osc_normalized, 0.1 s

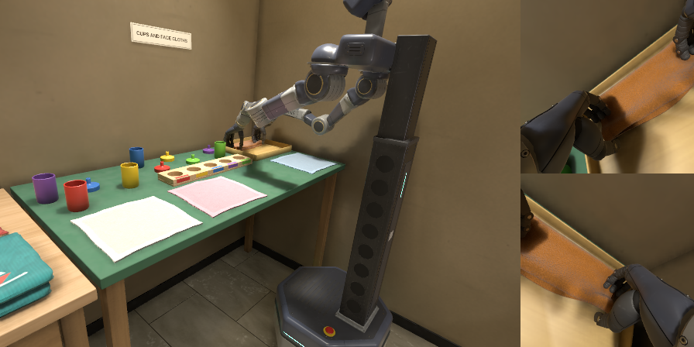R 697 -226 30, -7 4 -100, 100 0 -7, 47, tips 15 16 125, 21 78 126, 4 78 125, -12 77 122, -29 79 110. L 688 -24 30, -7 -4 -100, -100 0 7, 47, tips 15 -16 124, 21 -77 125, 4 -78 125, -12 -76 122, -28 -79 110. Base. Camera -379 1089 417, 59 -74 -33, -77 -64 7

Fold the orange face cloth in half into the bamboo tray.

[0.000, 0.000, 0.000, 0.000, 0.000, 0.000, 0.00, 0.000, 0.000, 0.000, 0.000, 0.000, 0.000, 0.000, 0.000, 0.000, 0.000, 0.000, 0.000, 0.000, 0.000, 0.000, 0.000, 0.000, 0.000, 0.000, 0.000, 0.000, 0.00, 0.000, 0.000, 0.000, 0.000, 0.000, 0.000, 0.000, 0.000, 0.000, 0.000, 0.000, 0.000, 0.000, 0.000, 0.000, 0.000, 0.000, 0.000]
